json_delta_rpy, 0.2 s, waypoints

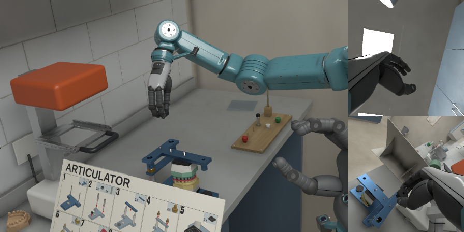R 541 -401 1172, 0 0 -100, 49 87 0, 21, tips 16 29 124, 24 65 125, 7 64 125. L 384 216 1344, 85 -7 52, 53 9 -84, 36, tips 15 -21 124, 24 -72 126, 6 -72 125. Base. Camera 548 677 1600, -3 -92 -38, -99 8 -11

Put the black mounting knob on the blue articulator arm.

{"right": {"position": {"x": -12.6, "y": 14.5, "z": 0.0}, "rotation": {"roll": 0.0, "pitch": 0.0, "yaw": 9.5}, "grip": 0.06, "thumb": {"thumb_x": 1.3, "thumb_y": 17.3, "thumb_z": -5.1}, "index": {"index_x": -1.4, "index_y": -10.1, "index_z": -2.9}, "middle": {"middle_x": -0.4, "middle_y": -7.9, "middle_z": -2.9}}, "left": {"position": {"x": -0.1, "y": 0.0, "z": 0.0}, "thumb": {"thumb_x": -0.1, "thumb_y": -0.1, "thumb_z": 0.0}, "middle": {"middle_x": 0.0, "middle_y": -0.7, "middle_z": -0.8}}, "base": {"forward": -0.1, "left": 0.0, "turn_left": 0.0}}
